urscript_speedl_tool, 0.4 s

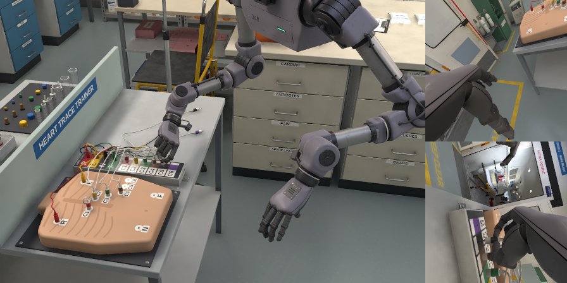R -188 980 1335, -52 73 -45, 36 -29 -89, 1, tips 14 34 108, 22 55 109, 5 45 63, -12 43 56, -28 40 51. L 178 904 948, 0 100 0, 83 0 56, 96, tips 15 12 123, 26 -105 124, 5 -106 125, -16 -106 122, -40 -102 103. Base. Camera 1044, 0 56 83, 100 1 0

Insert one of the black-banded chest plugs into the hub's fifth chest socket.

speedl(in_tool([0.011, -0.005, -0.011, 0.00, 0.00, 0.00]), a=5) # right
rq_move(254) # right
set_thumb([-0.001, 0.006, -0.005]) # right
set_index([-0.002, -0.006, -0.003]) # right
set_middle([0.000, 0.000, 0.000]) # right
set_ring([0.000, 0.000, 0.000]) # right
set_little([0.000, 0.000, 0.000]) # right
speedl(in_tool([0.000, 0.000, 0.000, 0.00, 0.00, 0.00]), a=5) # left
rq_move(0) # left
set_thumb([0.000, 0.000, 0.000]) # left
set_index([0.000, 0.000, 0.000]) # left
set_middle([0.000, 0.000, 0.000]) # left
set_ring([0.000, 0.000, 0.000]) # left
set_little([0.000, 0.000, 0.000]) # left
set_base([0.000, 0.000, 0.000])
